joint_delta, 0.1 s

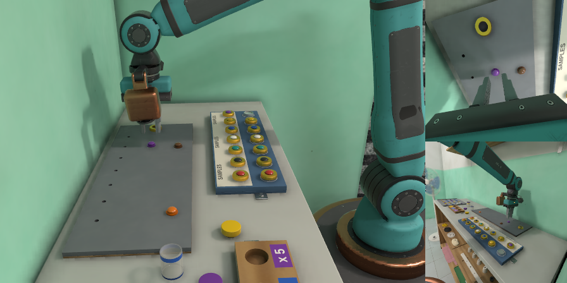R joints -12 6 106 0 68 -89, 684 129 61, 0 0 -100, -98 -18 0, 25. Camera 401 948 414, 14 -90 -42, -99 -15 -2

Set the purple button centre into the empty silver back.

R501509512500479499500
